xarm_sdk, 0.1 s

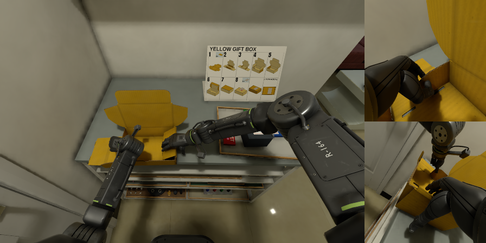R 484 37 804, 3 19 -98, 11 97 19, 81, tips 12 -6 105, 18 89 104, 3 87 105, -11 87 102, -24 85 88. L 533 277 800, 46 1 -89, -15 -98 -9, 0, tips 18 -30 90, 16 -42 91, 6 -38 53, -9 -36 47, -18 -35 42. Base. Camera 129 1 1455, 63 0 -78, 0 -100 0
right.set_servo_cartesian([484.2, 37.4, 804.1, 168.8, 0.3, 173.3])
right.set_gripper_position(850)
right.move_thumb(12.4, -5.7, 104.5)
right.move_index(17.8, 89.3, 103.9)
right.move_middle(3.2, 87.4, 105.3)
right.move_ring(-10.9, 86.7, 102.1)
right.move_little(-23.7, 84.6, 87.7)
left.set_servo_cartesian([532.9, 277.0, 800.0, -174.3, -26.9, -11.4])
left.set_gripper_position(0)
left.move_thumb(17.7, -30.4, 90.5)
left.move_index(16.2, -41.7, 91.2)
left.move_middle(5.9, -37.8, 53.0)
left.move_ring(-8.6, -36.0, 47.1)
left.move_little(-18.3, -35.3, 42.4)
base.move(0.0, 0.0, 0.0)

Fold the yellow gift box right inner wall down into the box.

right.set_servo_cartesian([487.9, 20.8, 792.2, 173.3, 0.2, 175.8])
right.set_gripper_position(708)
right.move_index(17.8, 85.3, 104.9)
right.move_middle(3.2, 83.4, 105.3)
right.move_ring(-11.1, 86.1, 102.2)
right.move_little(-23.7, 84.7, 87.9)
left.set_servo_cartesian([533.2, 276.8, 798.9, -174.2, -26.9, -11.5])
left.set_gripper_position(4)
left.move_thumb(17.0, -45.7, 81.8)
left.move_index(20.2, -26.0, 78.1)
left.move_middle(5.9, -37.3, 53.3)
left.move_ring(-9.1, -35.4, 46.9)
left.move_little(-17.7, -34.6, 43.1)
